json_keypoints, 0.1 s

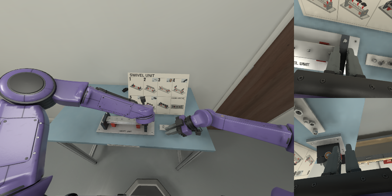R 395 -116 949, 2 71 -71, -100 3 0, 16. L 475 11 956, 47 -2 -88, -4 -100 0, 18. Base. Camera 132 1 1481, 71 1 -71, 1 -100 0
{"right": {"points": [392.0, -201.5, 1034.0, 412.8, -117.1, 949.3, 377.2, -115.9, 949.2]}, "left": {"points": [418.4, 13.2, 1061.7, 474.0, -8.1, 955.8, 475.5, 29.6, 955.8]}, "base": [0.0, 0.0, 0.000]}

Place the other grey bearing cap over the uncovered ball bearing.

{"right": {"points": [391.8, -201.4, 1034.1, 412.5, -117.0, 949.4, 377.0, -115.8, 949.3]}, "left": {"points": [417.3, 13.7, 1058.9, 473.4, 1.3, 953.0, 474.1, 21.3, 953.0]}}
